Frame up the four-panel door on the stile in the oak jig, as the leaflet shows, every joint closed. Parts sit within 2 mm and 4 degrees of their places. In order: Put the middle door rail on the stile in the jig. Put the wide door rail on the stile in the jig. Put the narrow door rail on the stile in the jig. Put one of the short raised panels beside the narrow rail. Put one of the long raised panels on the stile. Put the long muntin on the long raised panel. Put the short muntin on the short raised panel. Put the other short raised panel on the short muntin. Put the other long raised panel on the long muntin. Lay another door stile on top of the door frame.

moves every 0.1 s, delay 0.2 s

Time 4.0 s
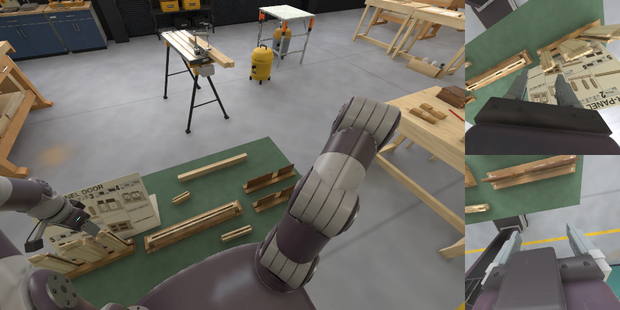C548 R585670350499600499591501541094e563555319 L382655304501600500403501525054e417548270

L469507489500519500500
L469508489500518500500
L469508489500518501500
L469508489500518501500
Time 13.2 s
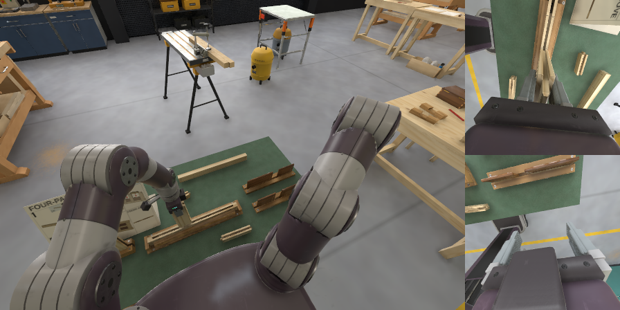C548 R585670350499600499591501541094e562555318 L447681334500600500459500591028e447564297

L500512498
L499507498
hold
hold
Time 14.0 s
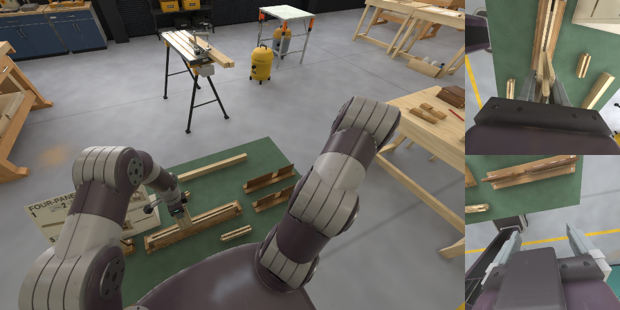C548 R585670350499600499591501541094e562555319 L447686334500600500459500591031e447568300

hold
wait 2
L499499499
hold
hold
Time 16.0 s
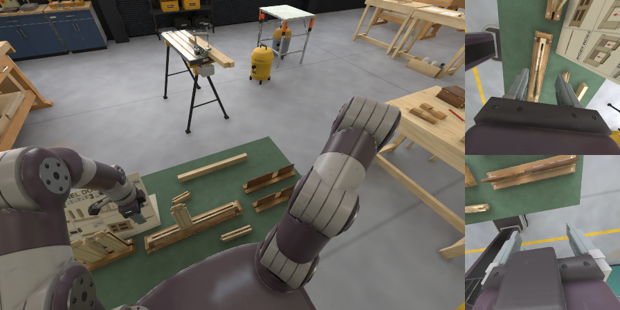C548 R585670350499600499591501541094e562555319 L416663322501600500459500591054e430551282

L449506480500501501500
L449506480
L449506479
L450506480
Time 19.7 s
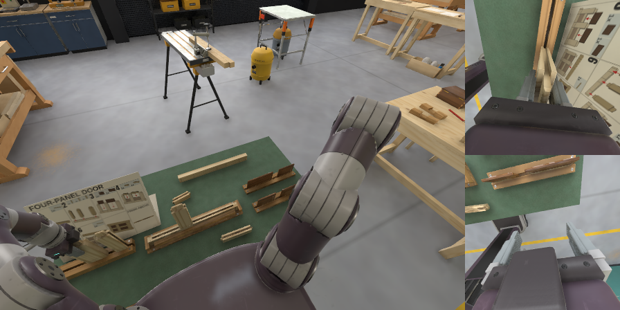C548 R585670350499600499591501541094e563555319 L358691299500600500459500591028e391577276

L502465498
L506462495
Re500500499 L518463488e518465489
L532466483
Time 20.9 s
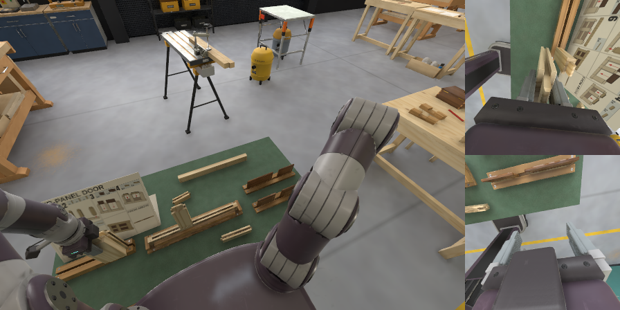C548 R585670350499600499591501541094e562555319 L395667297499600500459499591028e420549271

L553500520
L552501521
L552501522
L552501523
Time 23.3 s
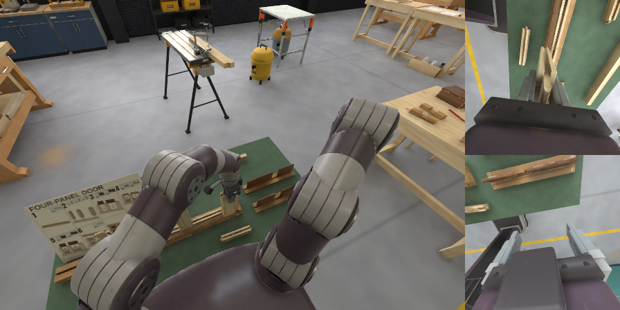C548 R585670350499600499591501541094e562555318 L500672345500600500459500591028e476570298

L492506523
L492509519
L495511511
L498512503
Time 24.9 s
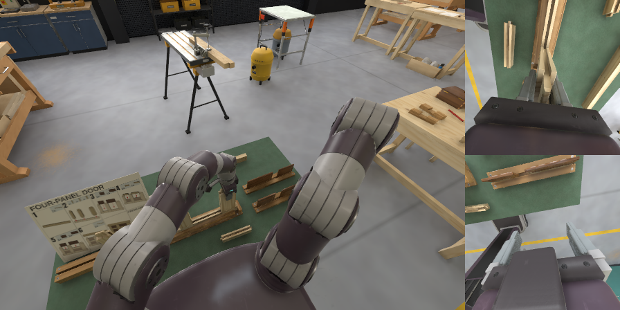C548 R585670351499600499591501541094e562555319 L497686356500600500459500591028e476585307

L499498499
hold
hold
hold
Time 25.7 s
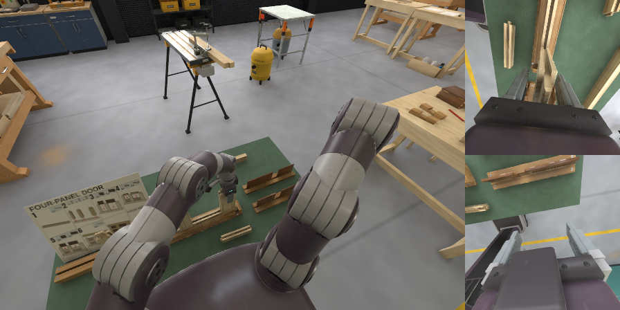C548 R585670350499600499591501541094e562555318 L496687355500600500460500592054e475584306

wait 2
L499483499
L498466498
L492455496
L482455492
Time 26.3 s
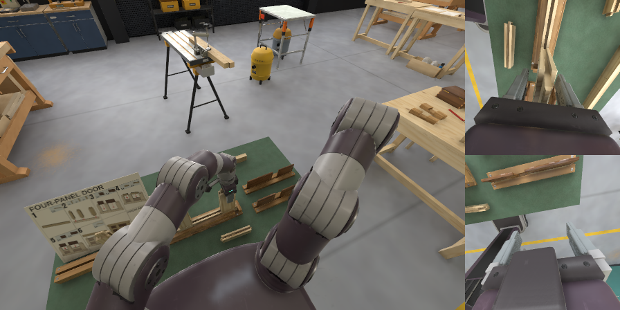C548 R585670350499600499591501541094e562555318 L496682355500600500460500592054e474580304

L467463486
L456475481
L449485479
L448491479
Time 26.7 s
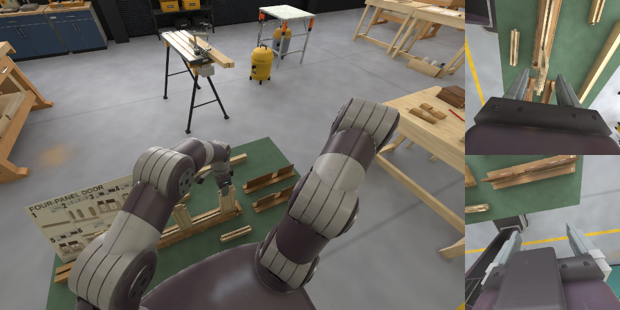C548 R585670350499600499591501541094e561555318 L489667352501600501460499592054e469569300

L447495478
L446497477
L447498477
L446500477
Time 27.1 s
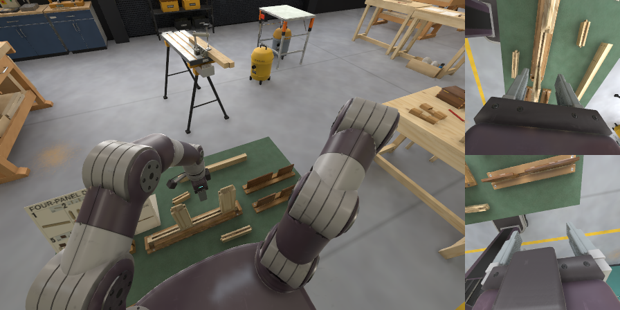C548 R585670350499600499591501541094e562555318 L468663344501600501460499592054e458559294

L446502478
L446503477
L447504478
L447505478499500501500
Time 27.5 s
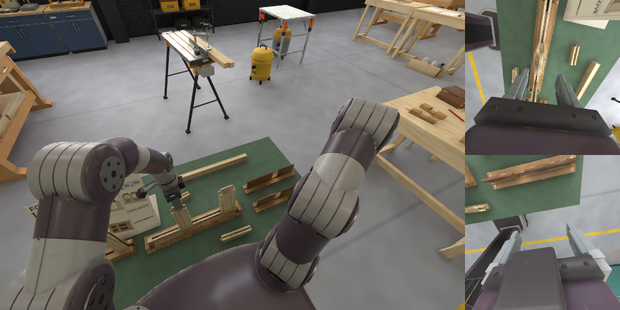C548 R585670350499600499591501541094e562555318 L443664334501600501460500592054e443554288

L447505478
L447506477
L447506478
L447505478
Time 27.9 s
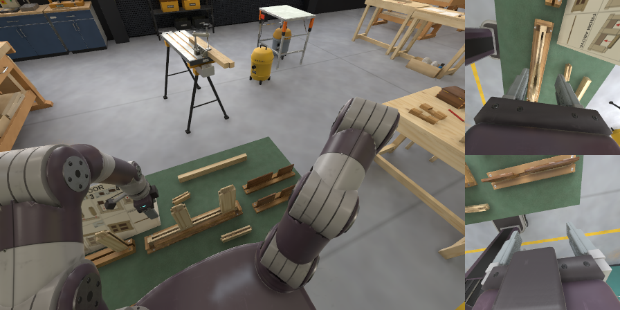C548 R585670350499600499591501541094e562555318 L422666326501600500460500592054e432554285

L446504478
L447504478
L450503479
L455503481
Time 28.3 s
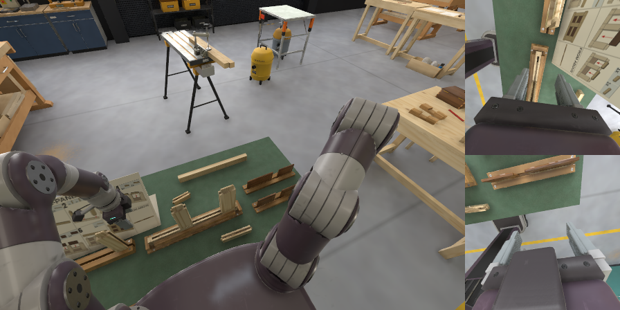C548 R585670350499600499591501541094e562556319 L403668318501600501460500592054e422555282

L462502484
L471501487
L484501492
L494500496
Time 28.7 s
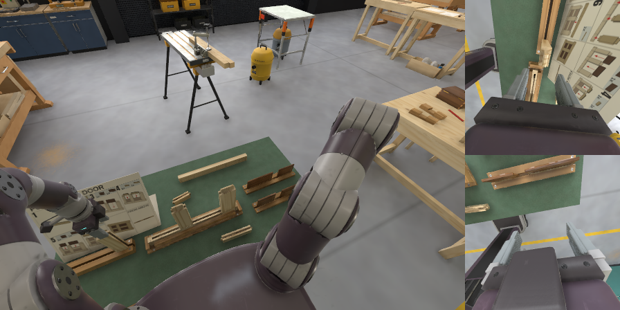C548 R585670350499600499591501541094e563556319 L383669311501600500460500592054e411558278

hold
L500499499
L500502499
L498517498500499500500
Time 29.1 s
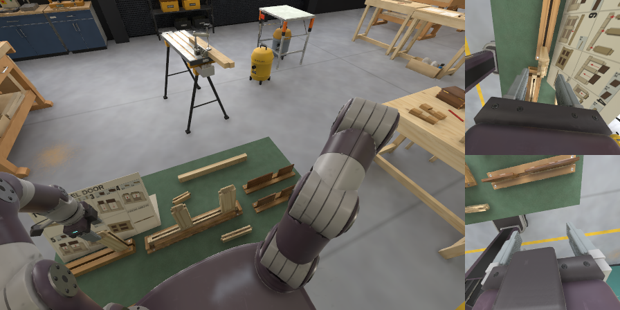C548 R585670350499600499591501541094e562555319 L380669309500600500460500592054e410558278

L497533498
L498540498501499500500
L499538498
L500531498
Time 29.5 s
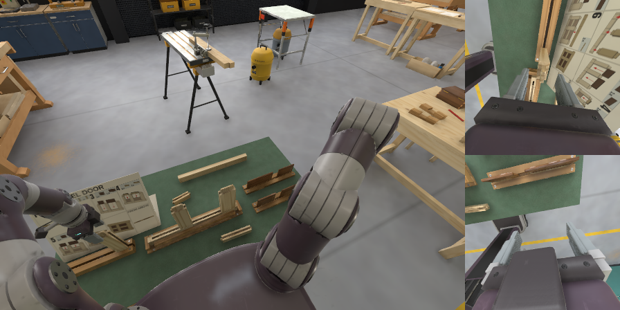C548 R585670351499600499591501541094e562555319 L379676309500600500459500591054e407563280

L501523498
L501512499
L501504499
hold
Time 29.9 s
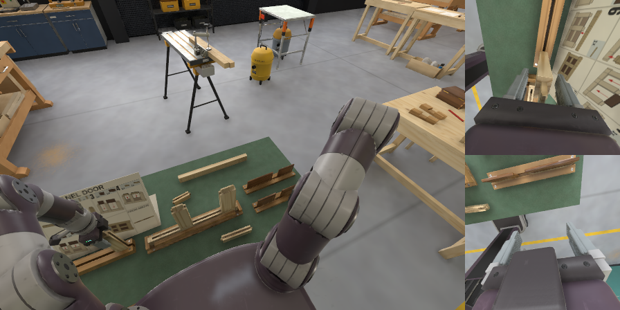C548 R585670350499600499591501541094e563555318 L379690309500600501459500591054e403572284

hold
L500499499500500500460
L500499499500500500460
L499499499500500500460
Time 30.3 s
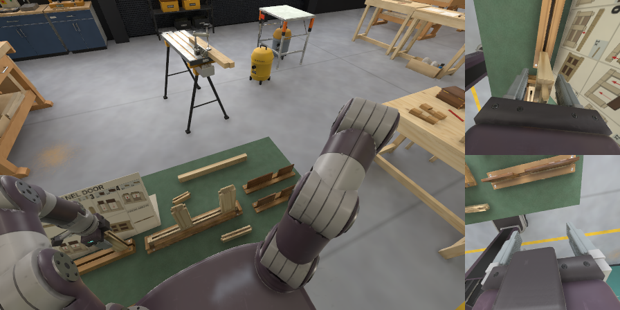C548 R585670350499600499591501541094e562555319 L380691309500600501459499591054e403573285

L499500499500500500490
L500500499500500500490
L500499499500500500490
hold
hold
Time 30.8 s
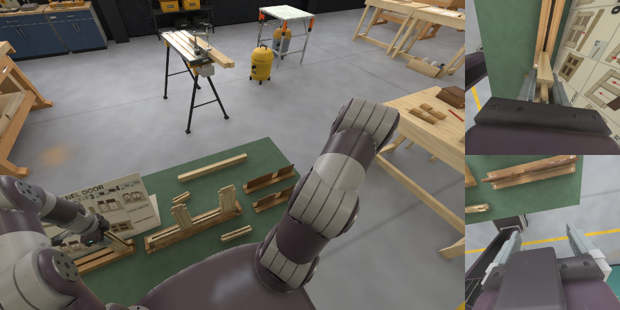C548 R585670350499600499591501541094e562555319 L379691309500600500459500591028e402573285

hold
hold
L500487499
L500474499
L502465499
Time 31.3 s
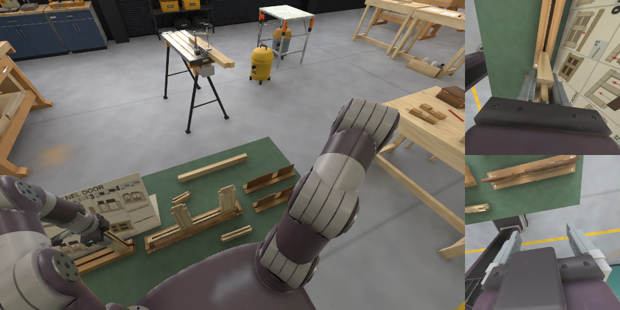C548 R585670350499600499591501541094e563555318 L379691309500600500459500591028e403572284

L508463499
L524465499
L540472499
L551481499
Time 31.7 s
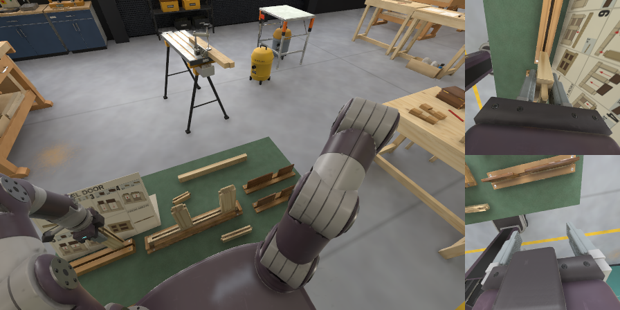C548 R585670350499600499591501541094e563555319 L381678309500600501459499591028e407564281

L555490499
L553498499499501499500
L548502499
L540503499
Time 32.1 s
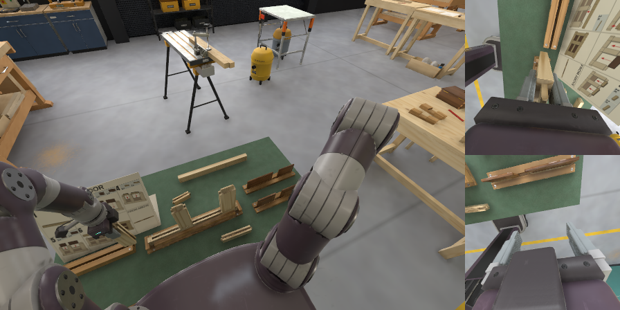C548 R585670350499600499591501541094e562555319 L400670309499600501459499591028e420554279

L531502498
L518501498
hold
hold
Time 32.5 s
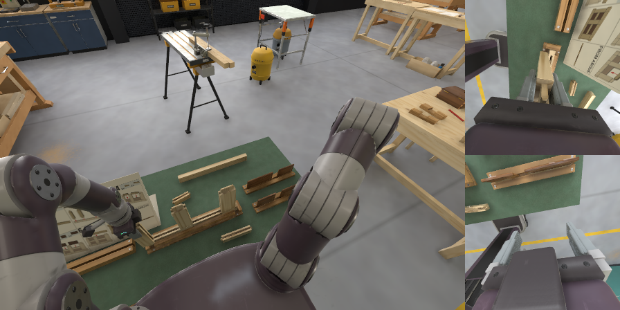C548 R585670350499600499591501541094e562555319 L418672309499600500459500591028e430553280

hold
hold
hold
L496501509
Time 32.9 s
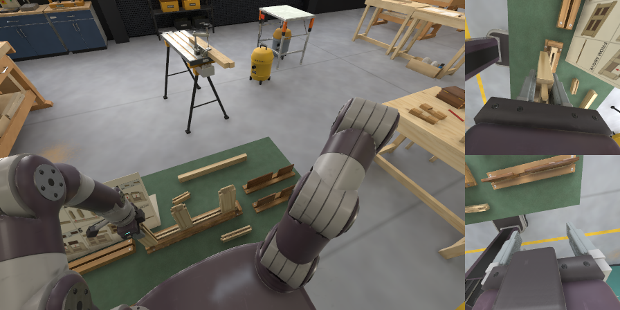C548 R585670350499600499591501541094e562555319 L419672309500600500459500591028e430553280

L491503520
L490507523
L491510519
L495512511501500500500
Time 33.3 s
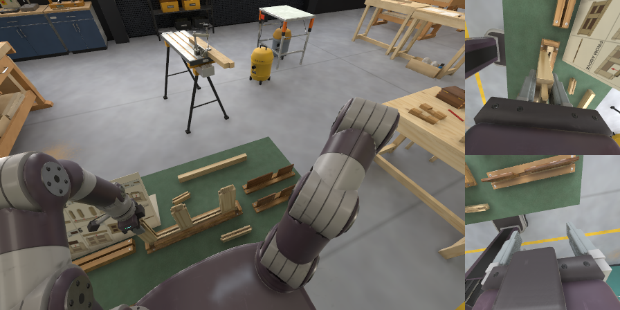C548 R585670351499600499591501541094e562555319 L416673315500600499460501591028e429555283

L497513504
L499514500
L500513499
L500513498
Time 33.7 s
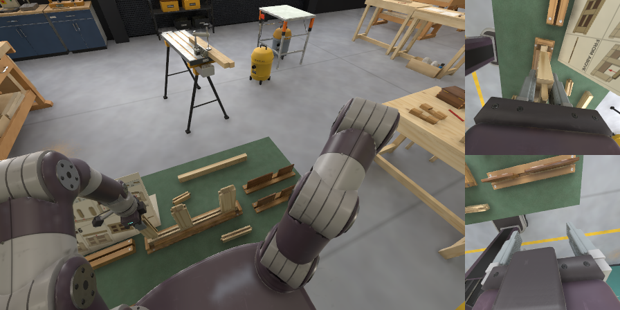C548 R585670350499600499591501541094e562555318 L415679320500600500460500591028e427561289

L500513498
L499514499
L500513499
L500507498
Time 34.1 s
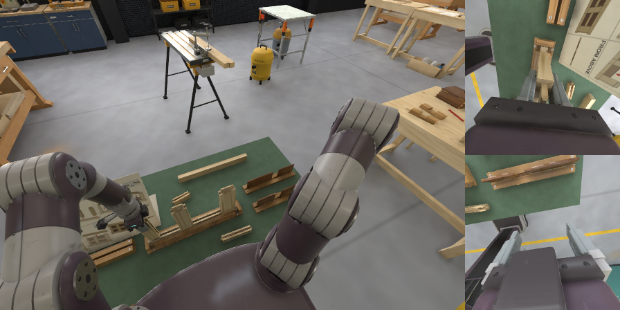C548 R585670350499600499591501541094e562555319 L415685319500600500460500591028e425565292

L500503498
hold
hold
L500502499500500499526
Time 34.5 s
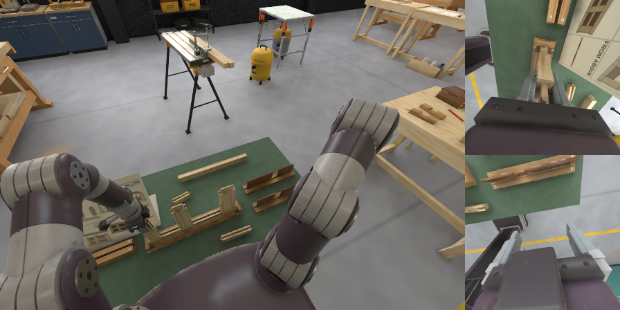C548 R585671351499600499591501541094e562556319 L414686320500600500459500591028e425566293

L500501499
L500500499
L499498499
hold
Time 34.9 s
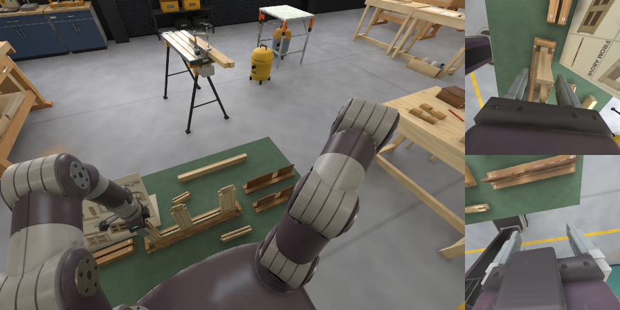C548 R585670350499600499591501541094e562555318 L415687320501600500459500591054e425566293

hold
hold
hold
R491506503500493500460 L500485499
R482513507499486499460 L499469498
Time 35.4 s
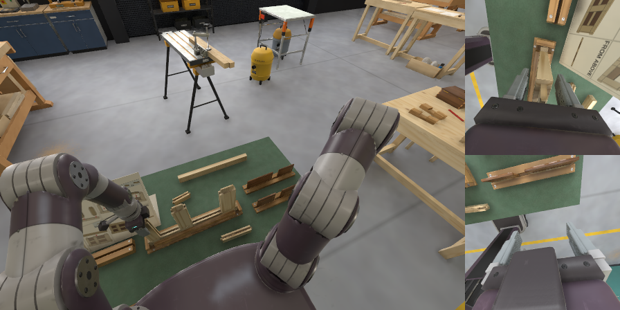C548 R585670350499600499591501541094e562555319 L415687320501600500459500591054e425566293

R479515508499482499462 L497457495
R482513507500482499500 L493453490
R484512506500482500500 L486457479
R485511505500482500500 L479466469
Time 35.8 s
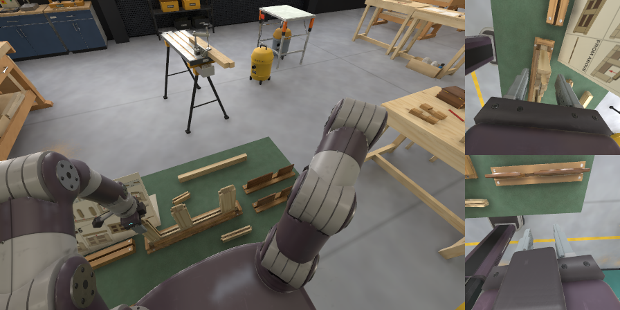C548 R580675353500600498583501555044e560558322 L414676319501600501459500591054e427559287

R485510506500481499500 L474476461
R486509506500482499500 L472483458
R486509506500482499500 L473490459
R487509505500482499500 L476495462
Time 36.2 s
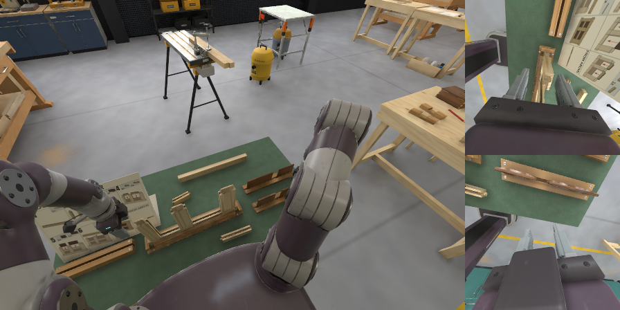C548 R573681356502600497563501578044e557562328 L405661306501600501459499591054e426547270

R487510505500481499500 L480498468
R488509505500482499500 L484499475
R488509505500482499500 L491500485
R488509505500482499500
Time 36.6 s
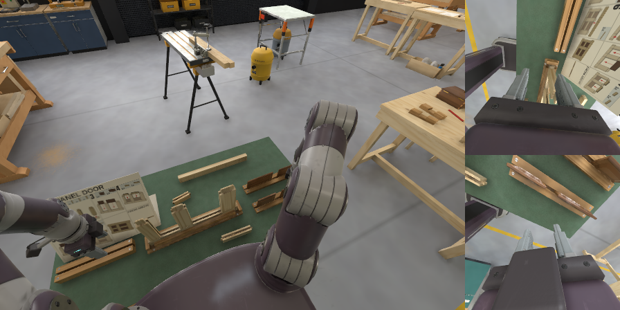C548 R568685359504600497543501590044e554564331 L397659293501600501459500591054e424545264

R488509506500482499500
R488509506500482499500 L500499499
R487510506500482499500
R487510506501482499500
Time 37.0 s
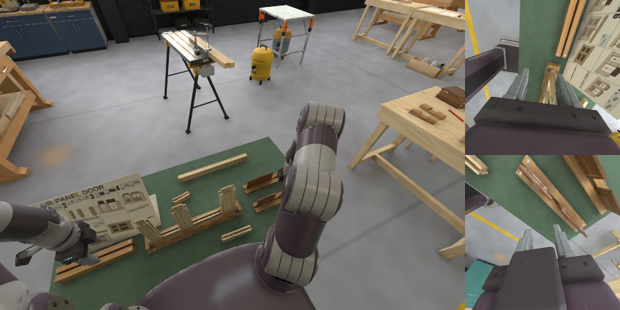C548 R563689362506600498515501599044e550568336 L395659290501600500460500591054e423545262

R486510506501482499500
R486511506501482499500
R485512507501482499500
R484514507501482499500
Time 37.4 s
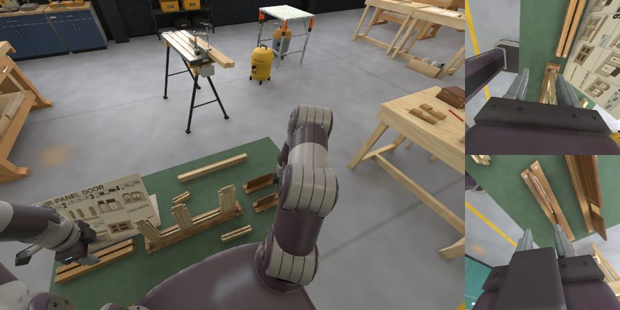C548 R558693364508600500492501600044e547571338 L395659290501600500459500591054e423545262

R485516506501484499500
R488517505501486499500
R493511503501491500500
hold
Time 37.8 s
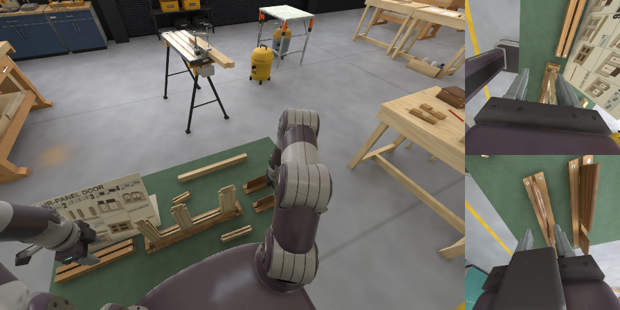C548 R551700367509600503467500594044e543577342 L395659290501600500459500591054e423545262

R500499499
hold
hold
hold
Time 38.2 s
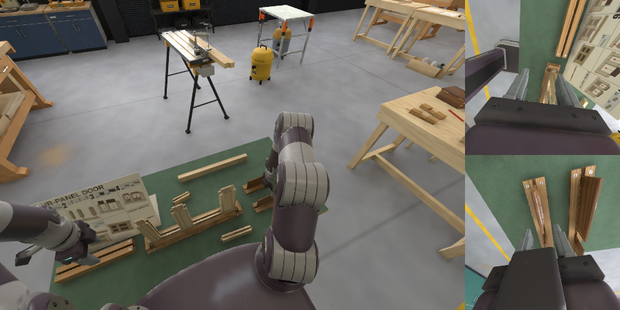C548 R550703368509600504459500591044e541579343 L395659289501600500459500591054e423545262

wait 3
R501510497
R502522496499501500500
R501525497
R501520498
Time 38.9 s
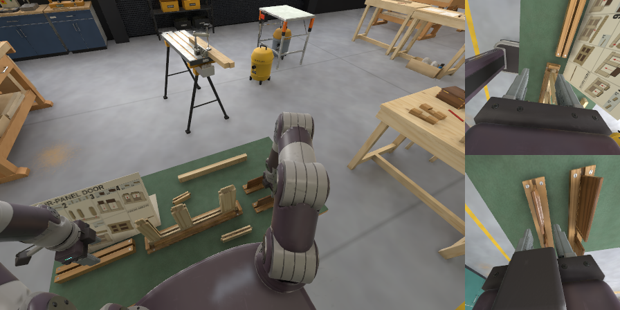C548 R550704368509600504459500591044e542581343 L395659290501600500459500591054e423545262

R500510499
hold
hold
hold
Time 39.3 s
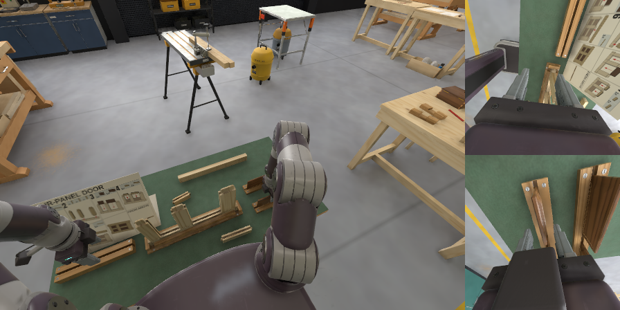C548 R550713367509600503460501592044e542589345 L395659289501600500459500591054e423545262

R500499499500500500460
R500500499500500500460
R500500499500500500470
hold
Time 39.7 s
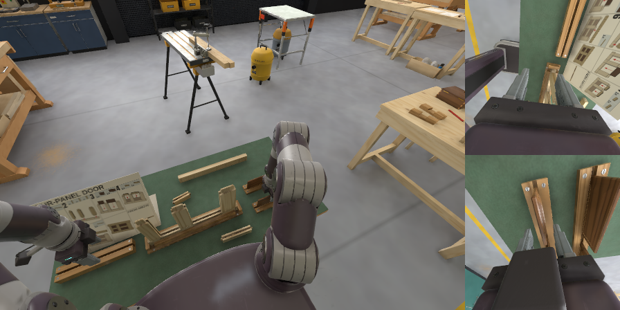C548 R550713367509600503460501592030e542589345 L395659290501600500459500591054e423545262

hold
hold
R500486499
R498472498
R489462492
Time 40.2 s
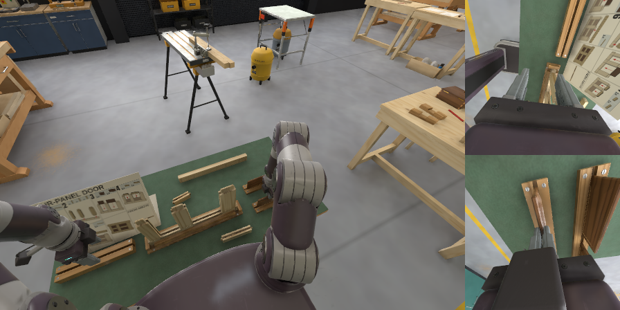C548 R550712367509600503460501592006e542589345 L395659290501600500459500591054e423545262

R478459485
R466461480
R458464477
R454469476
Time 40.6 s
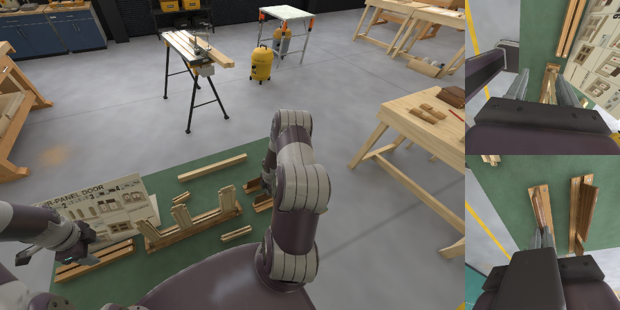C548 R544697364509599504460500592006e538576340 L395659289501600500459500591054e423545262

R452472476
R451474476
R451475476
R450476476
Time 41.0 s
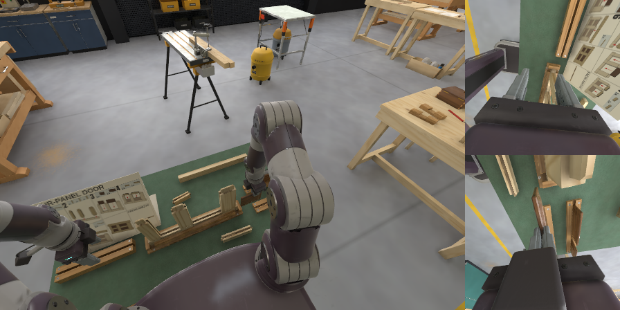C548 R523683354510599504460500592006e523560327 L395659290501600500459500591054e423545262

R450477476499499502500
R449477477
R450477477
R449477477
